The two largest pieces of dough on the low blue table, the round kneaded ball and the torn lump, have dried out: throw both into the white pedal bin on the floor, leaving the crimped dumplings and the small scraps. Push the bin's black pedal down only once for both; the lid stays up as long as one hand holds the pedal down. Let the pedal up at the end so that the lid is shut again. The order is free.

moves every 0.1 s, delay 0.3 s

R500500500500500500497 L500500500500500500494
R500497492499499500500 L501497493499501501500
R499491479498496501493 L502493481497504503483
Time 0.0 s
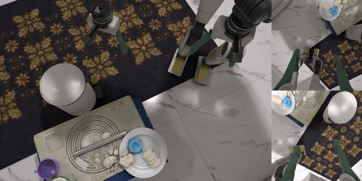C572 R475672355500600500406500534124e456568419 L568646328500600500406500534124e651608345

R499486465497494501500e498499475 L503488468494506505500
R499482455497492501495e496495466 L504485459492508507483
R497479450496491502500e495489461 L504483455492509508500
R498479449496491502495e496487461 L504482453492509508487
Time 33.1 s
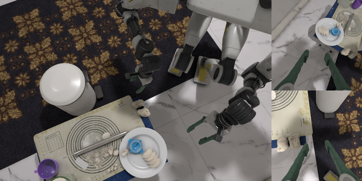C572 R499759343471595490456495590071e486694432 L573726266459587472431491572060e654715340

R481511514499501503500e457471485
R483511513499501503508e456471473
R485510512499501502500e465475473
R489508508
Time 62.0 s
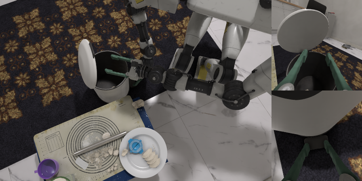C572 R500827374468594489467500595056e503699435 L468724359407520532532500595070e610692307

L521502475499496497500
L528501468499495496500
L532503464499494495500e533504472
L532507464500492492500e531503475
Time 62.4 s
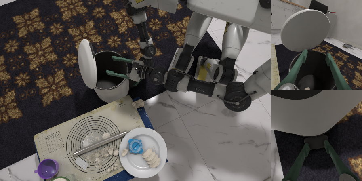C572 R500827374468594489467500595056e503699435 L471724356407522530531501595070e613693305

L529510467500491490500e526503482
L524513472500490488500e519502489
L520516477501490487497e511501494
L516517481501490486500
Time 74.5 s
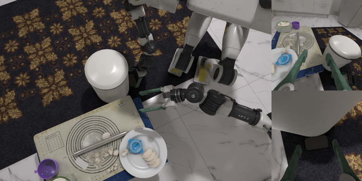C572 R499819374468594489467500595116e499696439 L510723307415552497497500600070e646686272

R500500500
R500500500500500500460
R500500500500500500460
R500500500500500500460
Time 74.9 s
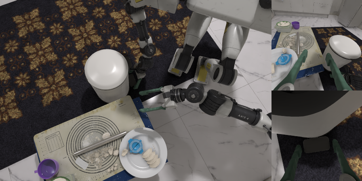C572 R498824374468594489467500595116e501698436 L510723307415552497497500600070e646686272

R500500500500500500460
R500500500500500500460
R500500500500500500490
R498500499500500500490
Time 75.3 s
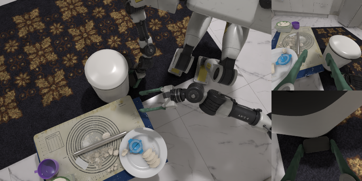C572 R498824374468594489467500594094e501698436 L510723307415552497497500600070e646686272

R490500496500500500490
R478500492e488498496
R462500485e482498492
R454500482e481498491
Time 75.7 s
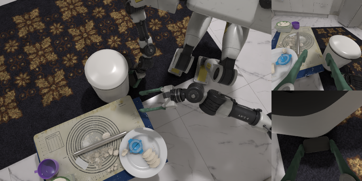C572 R498824374468594489467500594094e501698436 L510723307415552497497500600070e646686272

R453500482e482498490
R453500483
R452500482
R453500483
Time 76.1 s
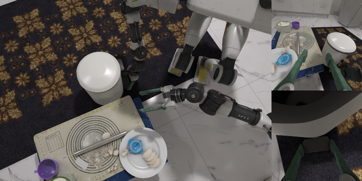C572 R483824368469595489467500594094e494697433 L510723307415552497497500600070e646686272

R452500483
R452500483
R452500482e484501480
R453500483e484501478
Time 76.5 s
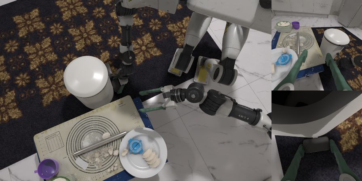C572 R468824362469595489467500594094e490697430 L510723307415552497497500600070e646686272

R453500483e486501478
R455500484e487502477
R462500486
R472500490499501501530
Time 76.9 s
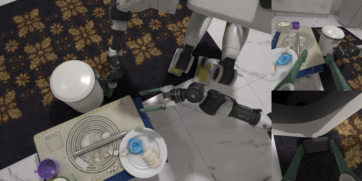C572 R447824354469594489467500594094e482698420 L510723307415552497497500600070e646686272

R484500494
R491500497
hold
R500500500500500501500
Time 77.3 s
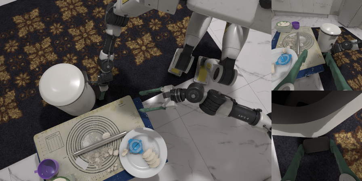C572 R437824350469594489467500594096e479698414 L510723307415552497497500600070e646686272

hold
R501499500
R504491502
R508481503
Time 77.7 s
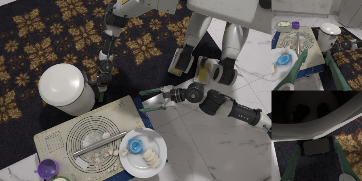C572 R435824350468594489467500594124e479698413 L510723307415552497497500600070e646686272

R512472504
R514467505
R516463506e493482527
R516461506e492481525
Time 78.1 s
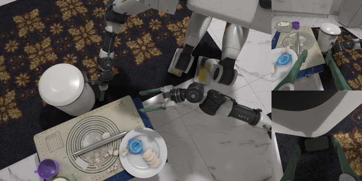C572 R439817351468594489467500594124e478695421 L510723307415552497497500600070e646686272

R517460506e495482524
R518459507e498483524
R518458507e499484522
R518459506e501486520
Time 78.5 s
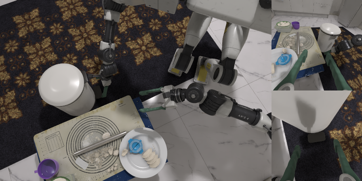C572 R446800353468594488467500594124e476687432 L510723307415552497497500600070e646686272

R514466505e502490514
R510476504
R505488502
hold
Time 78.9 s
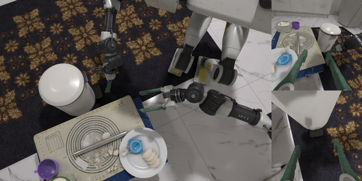C572 R453784356468594488467501594124e476682440 L510723307415552497497500600070e646686272

hold
hold
hold
hold
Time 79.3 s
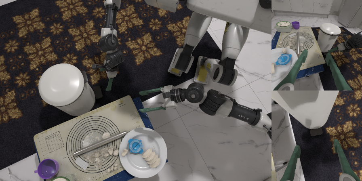C572 R455779357468594489467500594124e477680442 L510723307415552497497500600070e646686272

hold
hold
hold
hold
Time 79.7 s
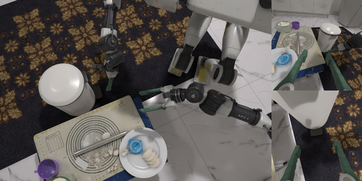C572 R455779357468594489467500594124e477680442 L510723307415552497497500600070e646686272

hold
hold
hold
hold
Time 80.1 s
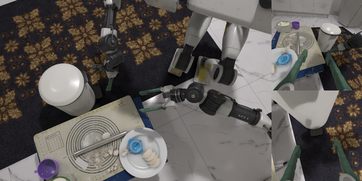C572 R455779357468594489467500594124e477680442 L510723307415552497497500600070e646686272

done
